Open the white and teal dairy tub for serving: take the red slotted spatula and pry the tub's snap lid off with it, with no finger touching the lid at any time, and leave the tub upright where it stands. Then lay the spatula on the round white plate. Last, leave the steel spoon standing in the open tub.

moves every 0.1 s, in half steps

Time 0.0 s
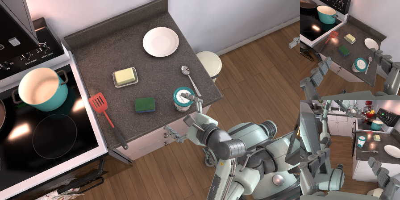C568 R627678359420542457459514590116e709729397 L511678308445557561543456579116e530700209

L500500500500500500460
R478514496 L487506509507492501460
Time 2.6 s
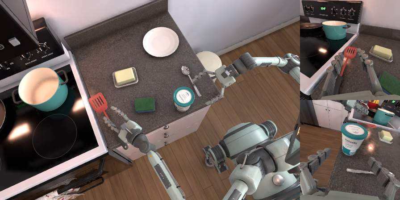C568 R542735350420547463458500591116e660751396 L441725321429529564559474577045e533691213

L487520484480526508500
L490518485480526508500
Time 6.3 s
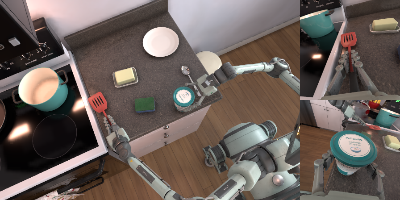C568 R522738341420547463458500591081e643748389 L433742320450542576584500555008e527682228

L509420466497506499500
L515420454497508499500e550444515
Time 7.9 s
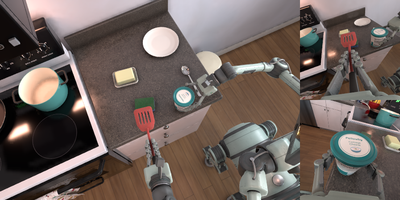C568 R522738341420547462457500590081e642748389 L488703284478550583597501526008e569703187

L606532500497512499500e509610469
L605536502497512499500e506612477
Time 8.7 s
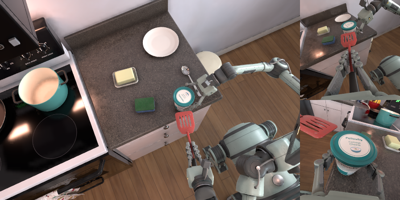C568 R522738341420547463457500591081e642748389 L528719284488553584599500514008e572743182

L510502502
L504500503500502500500
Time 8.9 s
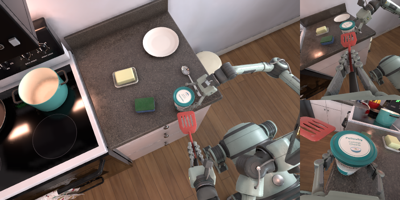C568 R522738341420547463457500591081e642748389 L529719285489554584599500513008e571744182

hold
hold
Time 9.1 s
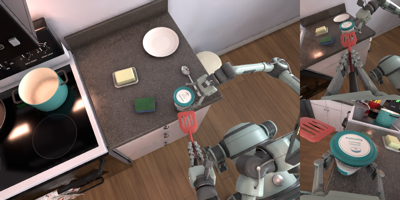C568 R522738341420547463457500591081e642748389 L529719285489554584599500513008e571744182

hold
L500500513499500498500e476502506
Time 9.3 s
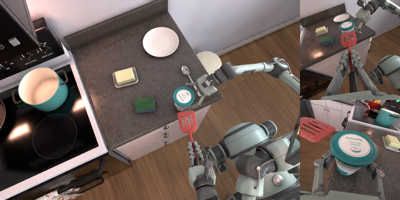C568 R522738341420547463458500591081e642748389 L529719285489554584599500513008e571744182

L499500525498500496500e452508511
L498500530e446508514
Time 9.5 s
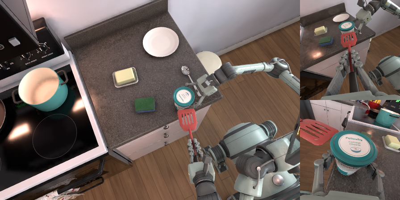C568 R522738341420547463458500591081e642748389 L529719288490554583599499513008e566745184

L499498528501500497500e450508517
L500498518506498499500e471528513
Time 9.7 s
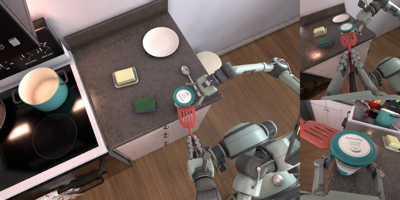C568 R522738341420547463458500591081e642748389 L529719291491554584599497513008e560746185

L501500506514498502500e496542513
L501498502519500502500e505556511
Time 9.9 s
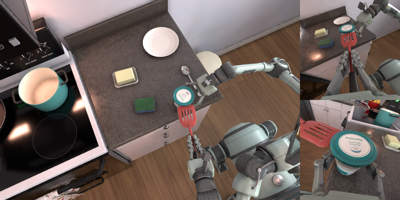C568 R522738342420547463458500591081e643748389 L529719291490549586599498513008e559750186

L498498501519500502500e505558513
L498500501520500503500e508560516
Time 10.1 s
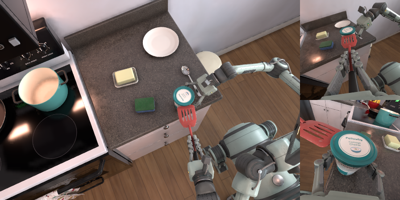C568 R522738342420547463458500591081e643748389 L529719291490544589599497513008e560757188

L501500502520500503500e508558520
L501496502521500502500e512562519
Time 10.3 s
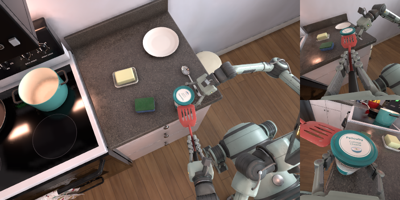C568 R522738342420547462458501591080e643748389 L529720291489540591599498513008e560762190

L500494500524500503500e513562525
hold
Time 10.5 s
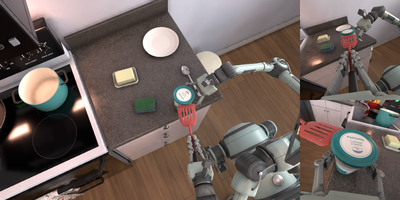C568 R522738342420547462458501591080e642748389 L529720291489537592599498513008e560766191

L500490500514500502500
hold
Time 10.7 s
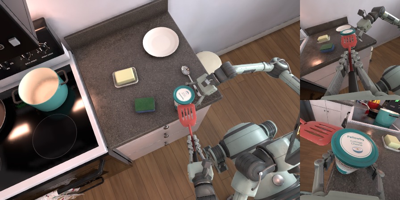C568 R522738342420547462458501591080e642748389 L529720291489537592599498513008e560767192

hold
L502502499504500500500
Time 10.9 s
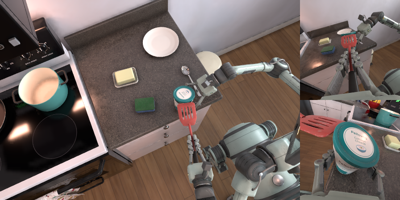C568 R522739341420547463458500591080e642748389 L529719291489531594599498513008e562770193

R500498500
hold
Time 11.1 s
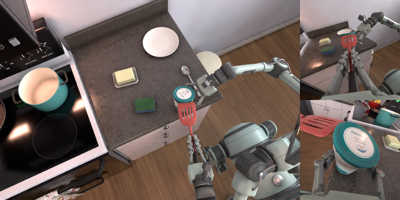C568 R522739341420547463458500591080e642748389 L529719291489531595599498513008e562770193

hold
hold
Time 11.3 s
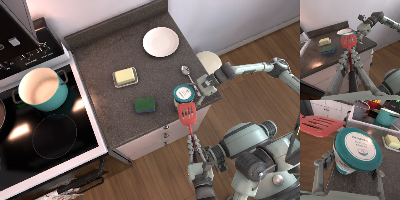C568 R522739341420547463458500591080e642748389 L529719291489531594599498512008e562770193

L497500508497500495500e483492502
L494498514495500491500e467484506
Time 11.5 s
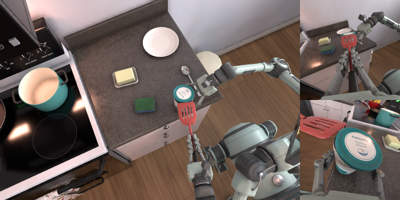C568 R522739341420547463458500591080e642748389 L529719292489532594599496512008e560770193

L494492514490500494500e455470505
L497486511485498497500e451458501
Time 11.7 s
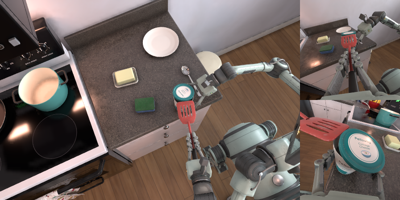C568 R522739341420547463458500591080e642748389 L528718294490537592599494513008e556767193

L497484508486498498500e453454504
L497488508488500499500e465460502
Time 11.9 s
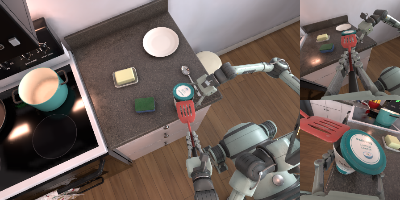C568 R522739341420547463458500591080e642748389 L528716295490541591599494514008e550761194

L496492506493500499500
L499494503495500498500
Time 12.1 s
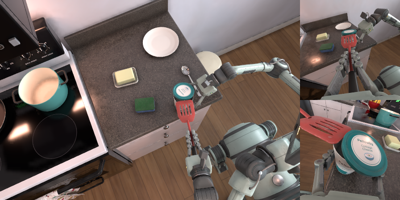C568 R522739341420547463458500591080e642748389 L528716296490544589599494514008e548758194

L500496500
hold
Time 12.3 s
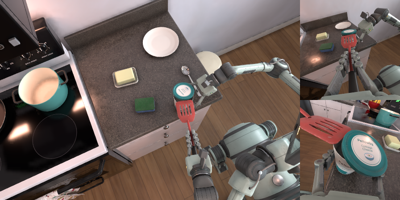C568 R522738341420547463458500591080e642748389 L527715296491545589599494514008e547757194

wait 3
R500500500500500500536
hold
R501502502
hold
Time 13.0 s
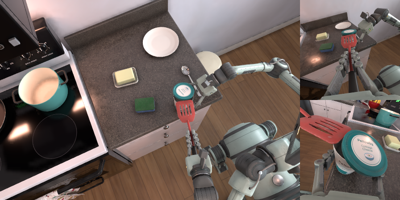C568 R522739341420547463457500591080e642748389 L528715296491545589599494514008e547757194

hold
R500502500
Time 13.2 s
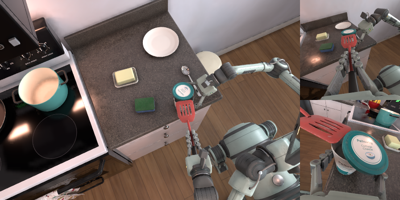C568 R522739341420547463458500591095e643749389 L528715296491545589599494514008e547757194

hold
R505500502 L503498501498498501500
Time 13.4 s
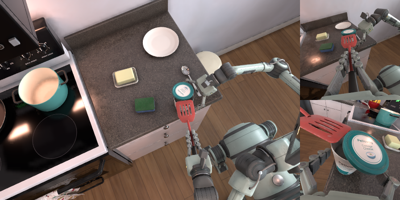C568 R522739341420547463458500591116e643749389 L528715296491545589599494514008e547757194

R538494517 L513490504493494499500
R571484533 L526480507485488497500
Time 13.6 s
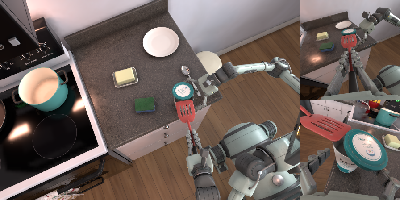C568 R525738343420547463458500591116e646749390 L529714296489547587598494516008e545754194

R583466538 L533476508482486496500
R576452535 L532476506483486498500
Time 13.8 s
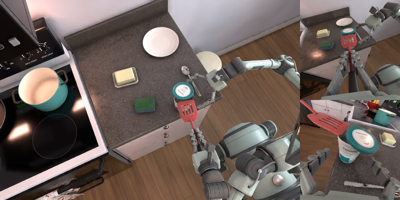C568 R534735347420547463458500591116e653749394 L532712297484554583597494523008e541746194

R567434529 L532476506485486497500
R561418527 L533478508485484497500
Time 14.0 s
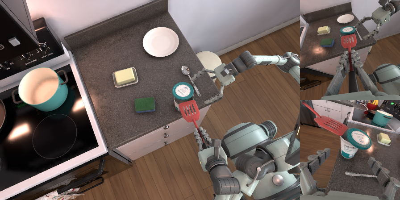C568 R542728351420547463458500591116e659746396 L536709297480559578596495529008e536738196

R558410524e524458512 L533486512490482498500e462440526
R551414521 L534494514497480499500
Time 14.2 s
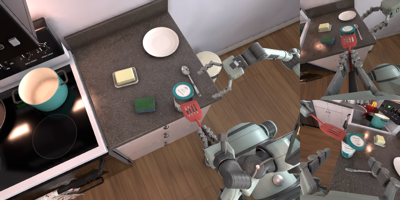C568 R549718354420547463458500591116e662741397 L540707299475563574593496536008e532730200

R529448512 L537498515499480498500
R509482504 L533498517499482498500
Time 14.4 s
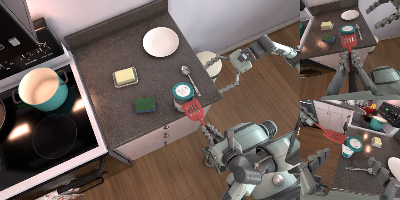C568 R552712355420547463458500591116e663738398 L543707300470563572591496542008e531724201

L512500528502488499500
L490500537
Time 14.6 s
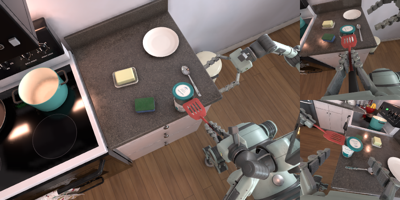C568 R553711355420547463458500591116e663738398 L546707303465563569587495549008e533718200

L478500541
L477500543
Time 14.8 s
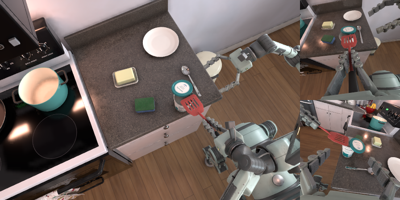C568 R552711355420547463458500591116e663738398 L543707308466563569587495548008e532715202

L479500542
L479496542
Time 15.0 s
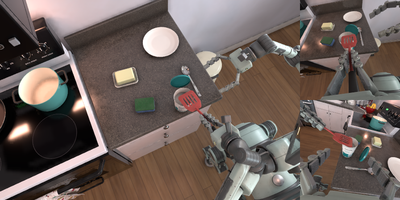C568 R552711355420547463458500591116e663738398 L541708313465563569587495548008e530712204

L482482534
L486472525
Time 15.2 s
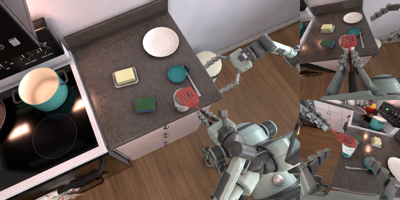C568 R552711355420547463458500591116e663738398 L539706317466563569587495548008e530708206

L493480513
L498492505
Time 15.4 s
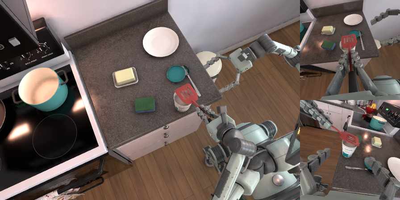C568 R552711355420547463458500591116e663738398 L538704318465563569587495548008e531705206

hold
hold
